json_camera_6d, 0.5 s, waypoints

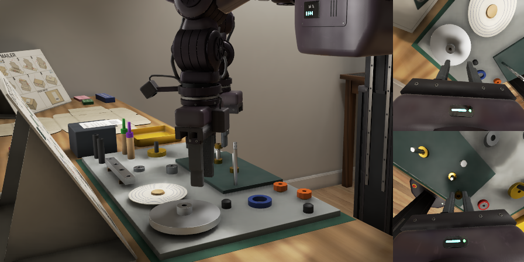R 53 25 1124, 3 97 22, -94 -5 35, 18. L 10 73 787, 3 97 23, 35 -22 91, 41. Base. Camera 342, -3 -97 -23
{"right": {"position": [0.053, 0.025, 1.124], "rotation": [-0.349, 0.219, -0.911, -0.936, -0.046, 0.348], "gripper": 0.018}, "left": {"position": [0.010, 0.073, 0.787], "rotation": [-0.936, -0.047, 0.348, 0.350, -0.223, 0.910], "gripper": 0.041}, "base": [0.000, 0.000, 0.000]}

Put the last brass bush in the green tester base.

{"right": {"position": [0.054, 0.037, 1.127], "rotation": [-0.349, 0.218, -0.912, -0.937, -0.046, 0.347], "gripper": 0.000}, "left": {"position": [0.010, 0.073, 0.787], "rotation": [-0.936, -0.047, 0.348, 0.350, -0.222, 0.910], "gripper": 0.041}, "base": [0.000, 0.000, 0.000]}
